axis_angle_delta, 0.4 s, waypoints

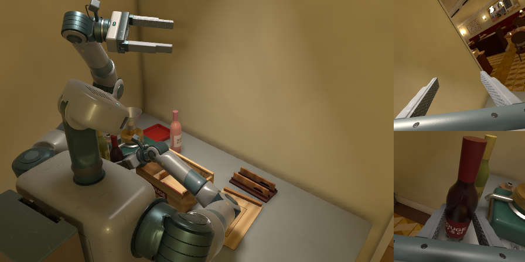R 470 360 110, -5 86 -50, 100 6 0, 58. L 438 43 703, 55 -83 -8, -78 -47 -42, 99. Base. Camera -282 -459 894, 76 42 -50, 50 -87 3

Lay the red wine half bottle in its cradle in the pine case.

right position: 0.2 -1.7 5.8; rotation: 0.01 -0.71 0.71 17.7; gripper: 4.7
left position: 0.0 10.6 -11.4; rotation: 0.07 0.86 0.51 8.6; gripper: 9.4
base: 0.0 0.0 0.0
